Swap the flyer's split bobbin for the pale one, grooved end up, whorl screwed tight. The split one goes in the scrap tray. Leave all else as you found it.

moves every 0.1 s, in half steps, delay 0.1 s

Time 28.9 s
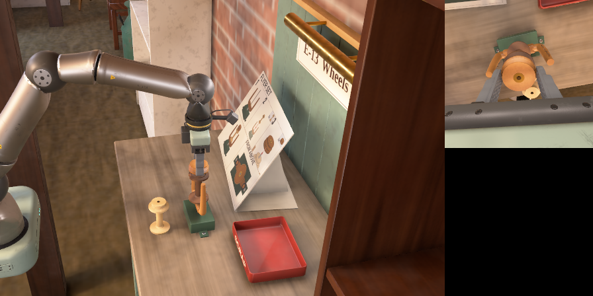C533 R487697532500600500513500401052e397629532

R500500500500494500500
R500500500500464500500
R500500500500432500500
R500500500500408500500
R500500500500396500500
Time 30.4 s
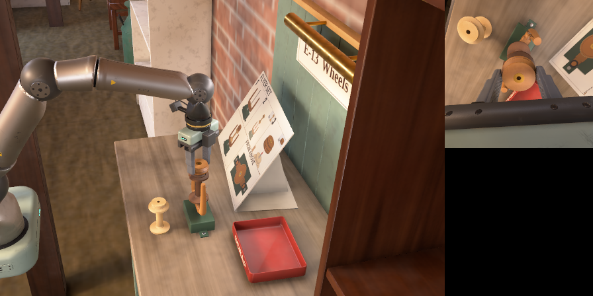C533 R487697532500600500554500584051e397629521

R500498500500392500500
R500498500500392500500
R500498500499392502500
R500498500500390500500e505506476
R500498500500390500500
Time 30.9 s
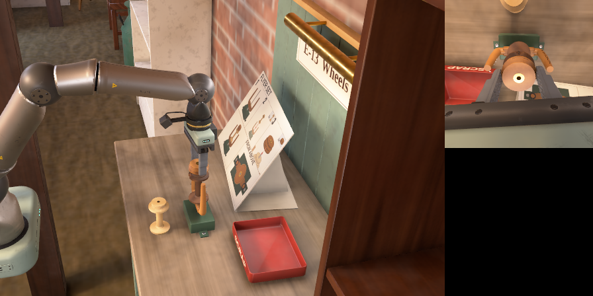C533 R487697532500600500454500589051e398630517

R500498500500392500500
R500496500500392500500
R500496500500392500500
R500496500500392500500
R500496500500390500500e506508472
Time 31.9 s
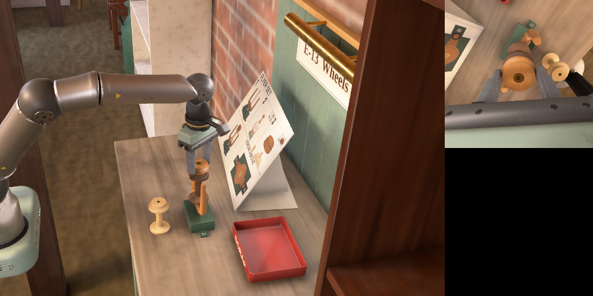C533 R487697532500600500446500416051e401634504

R500496500500394500500
R500500500500402500500e510518473
R499502502502418501500e514524468
R498502499502452501500
R500500500500484500500
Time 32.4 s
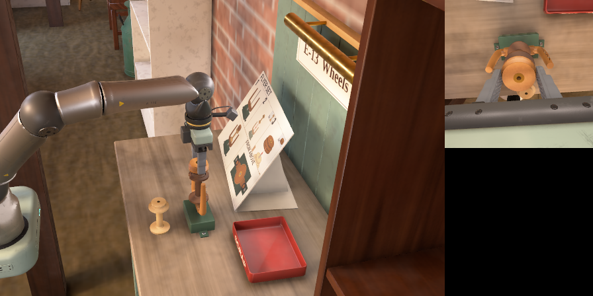C533 R487696532500600500531500405051e403638497

hold
hold
R500490500
R500476497500502500500e501502498
R495464486500506500500e496498495
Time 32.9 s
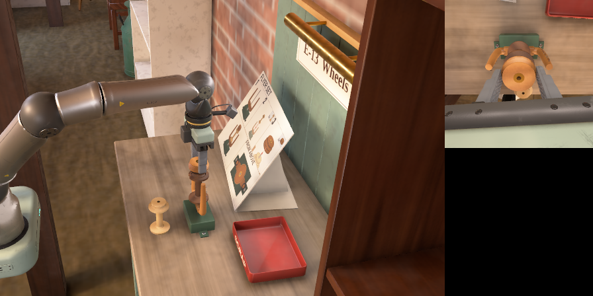C533 R487695532500600500534500406051e403639496

R492462471500512500500
R486480449500520500500
R480502427500530500500
R477514415500534500500
R477518415499534502500
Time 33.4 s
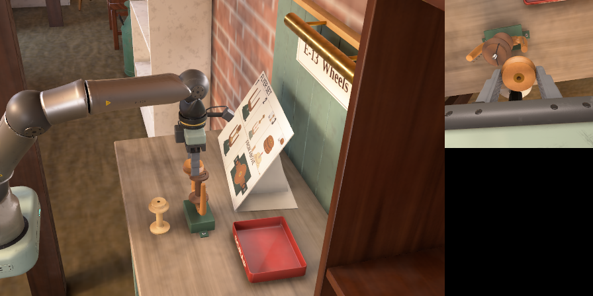C533 R483690519500600500515500401051e398636493

R479526419499536502500
R479536424500536500500
R481552433500534500500
R485568441500534500500
R488582456500532500500
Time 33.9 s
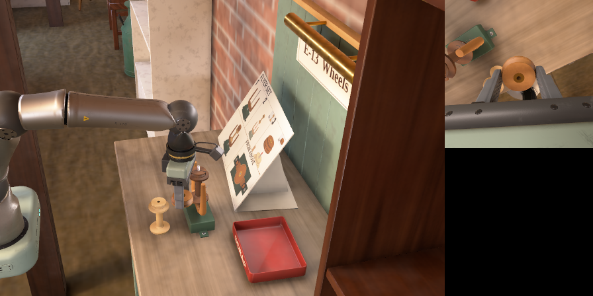C533 R477701498500600500481500402051e389633486

R492594471500528500500
R498602486500522500500
R499602494500520500500e522524481
R500594500498518499500e523524482
R500584500498514499500
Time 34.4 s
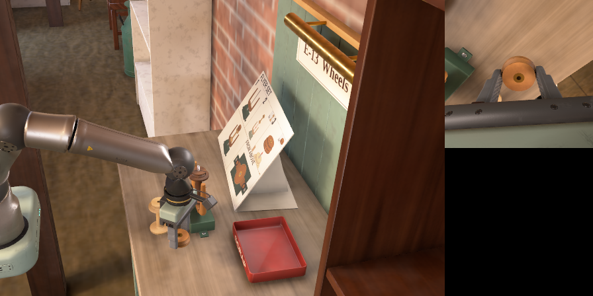C533 R476728492499600500458500409051e391638480

R499562502500510500500
R500542500500508500500
R500526500
R500516500
hold
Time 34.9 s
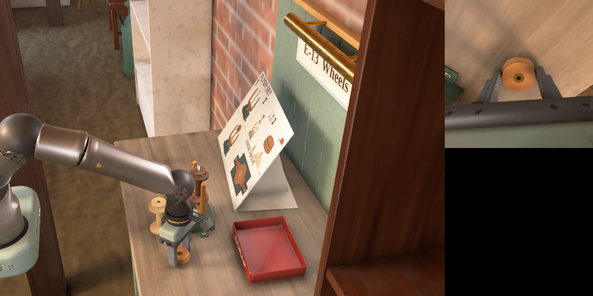C533 R476741492500600500451500413051e396642478

hold
R500502500500500500514
hold
R500500500
hold
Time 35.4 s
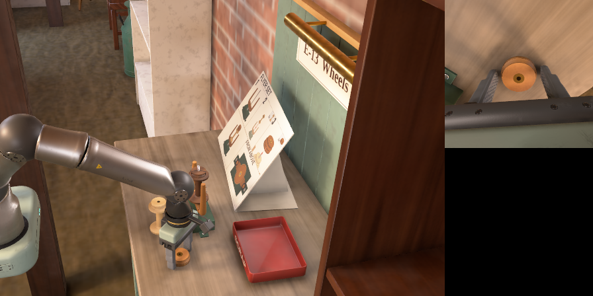C533 R476742492500600500451500413065e396643478

R500498500
R500488500
R500474500
R500448500
R500426500
R500408500
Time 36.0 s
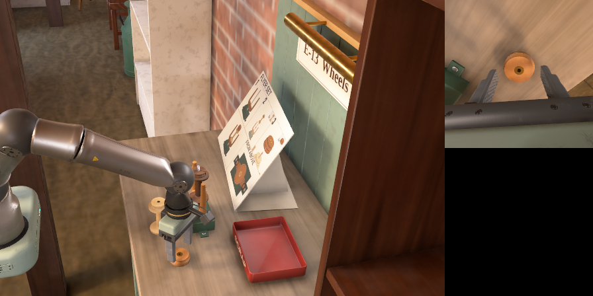C533 R476733492500600500451500413065e394640479

R500398500
R499396502
R501396506
R505398516
R510404533
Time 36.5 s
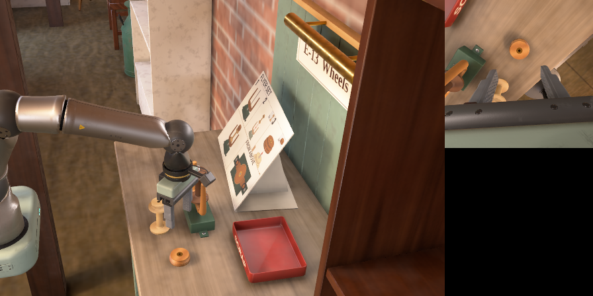C533 R476705493500600500451500413065e387632485

R517422558
R522440577e524504528
R526464592
R527484598
R527496600
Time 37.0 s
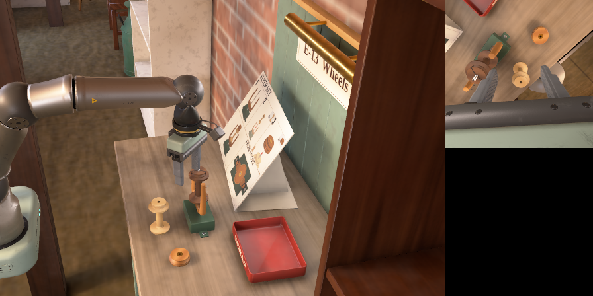C533 R481688513500600500451500413065e392632493

R526504595
R520524570
R513540542501500498489
R504548518
R501546506
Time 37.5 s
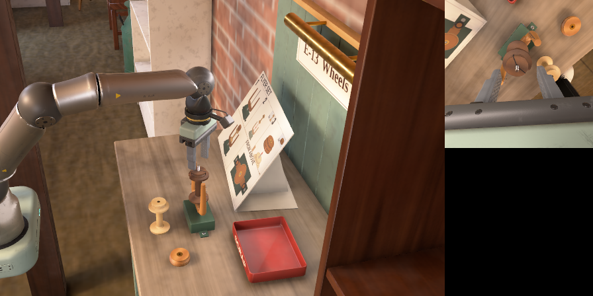C533 R487694532500600500451500413054e401635501

R500538500
R500528500
R500516500
hold
hold
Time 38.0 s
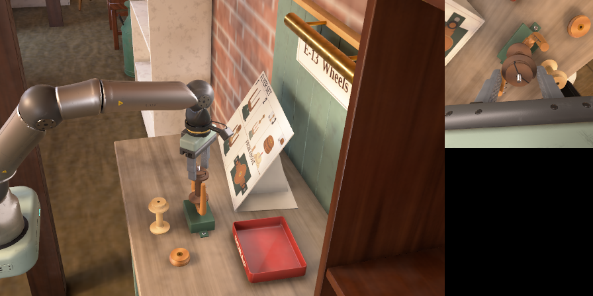C533 R487702532500600500451500413054e402636500

R500500500500500500470
hold
hold
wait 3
R500496500
R500486500e502490497
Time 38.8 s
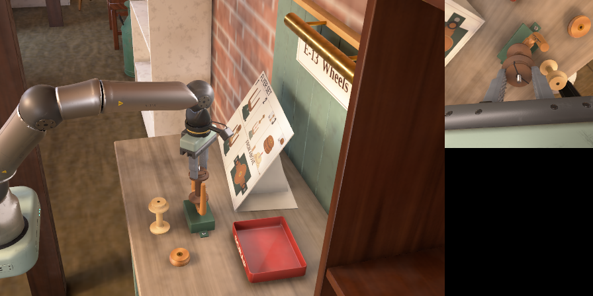C533 R487702532500600500451500413038e402636500

R500472500e502474497
R498460499e501462498
R500450500e499458502
R500450500e499458502
R500458500e500460500
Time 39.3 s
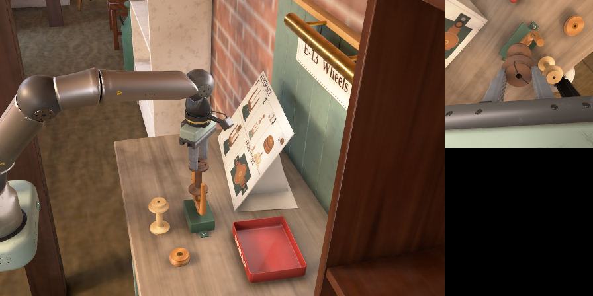C533 R487693532500600500451500413038e402629500

R500464500e500462500
R500462500e502462501
R500462500e500462500
R500462500e500462500
R500462500e500462500
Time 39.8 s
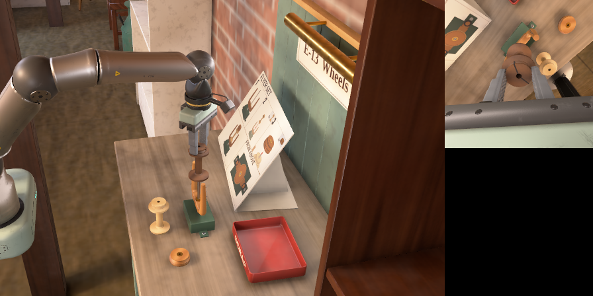C533 R486681532500600500451500413038e402618500

R500462500e500462500
R500464500e501462498
R500466500e501462498
R500476500e501464498
R500490500e501480498
